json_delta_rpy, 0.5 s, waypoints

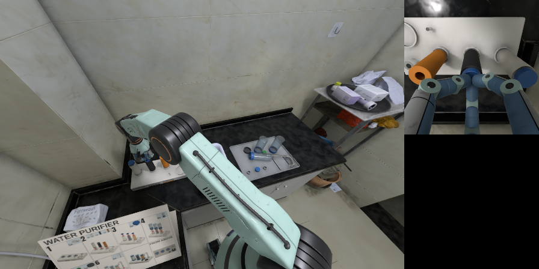R 528 377 182, 0 0 -100, 51 86 0, 3, tips 0 -10 145, 8 5 145, -7 5 145. Base. Head -16 48. Camera 44 187 827, 65 -18 -74, -27 -96 0

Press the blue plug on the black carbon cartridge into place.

{"arm": {"position": {"x": -0.2, "y": 0.0, "z": -19.1}, "rotation": {"roll": -0.2, "pitch": 0.3, "yaw": 0.0}, "grip": 0.00, "thumb": {"thumb_x": 0.0, "thumb_y": 9.8, "thumb_z": -5.4}, "index": {"index_x": -14.0, "index_y": -8.6, "index_z": -9.3}, "middle": {"middle_x": 13.4, "middle_y": -9.1, "middle_z": -9.3}}, "base": {"forward": 0.2, "left": 0.3, "turn_left": 0.0}}
